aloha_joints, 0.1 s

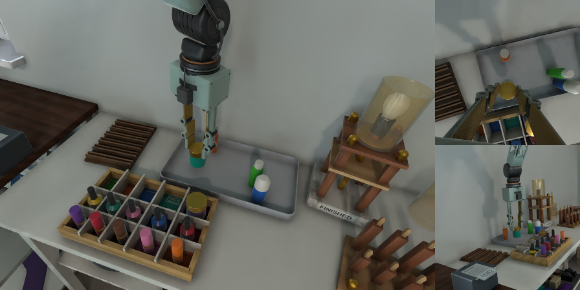R joints -9 48 94 0 37 -5, 866 137 111, 2 0 -100, 25 -97 0, 50. Torso joints 76. Base. Camera 556 -288 589, 50 55 -67, 79 -61 9
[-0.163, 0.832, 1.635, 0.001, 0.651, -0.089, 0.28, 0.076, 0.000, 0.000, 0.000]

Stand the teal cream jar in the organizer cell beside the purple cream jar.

[-0.141, 0.773, 1.736, 0.008, 0.628, 0.015, 0.23, 0.076, 0.000, 0.000, 0.000]
